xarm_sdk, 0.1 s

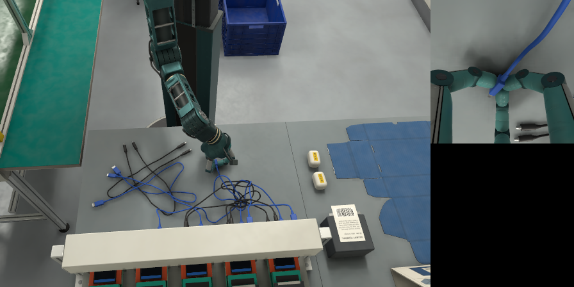R 286 265 5, 13 3 -99, 46 -89 3, 6, tips 0 -17 137, 7 4 136, -8 4 136. Base. Camera 838 427 1086, -50 -15 -85, -35 94 4
arm.set_servo_cartesian([286.0, 265.4, 5.1, 178.1, -7.4, 27.9])
arm.set_gripper_position(33)
arm.move_thumb(0.0, -16.7, 136.6)
arm.move_index(6.8, 3.9, 136.3)
arm.move_middle(-7.8, 4.5, 136.3)
base.move(0.0, 0.0, 0.0)

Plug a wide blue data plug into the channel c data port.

arm.set_servo_cartesian([283.6, 264.7, 4.5, 178.1, -7.5, 27.9])
arm.set_gripper_position(0)
arm.move_thumb(0.0, -6.2, 130.3)
arm.move_index(-4.2, -2.5, 126.8)
arm.move_middle(4.4, -2.0, 126.8)
